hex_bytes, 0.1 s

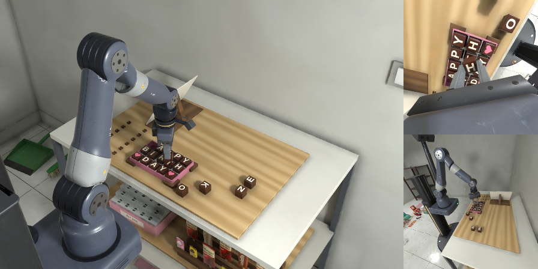R -113 991 1120, 0 100 1, -5 1 -100, 29. Base. Camera 1085, 0 63 77, 100 0 0

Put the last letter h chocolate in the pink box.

7A172D8117FA802633C01800800800
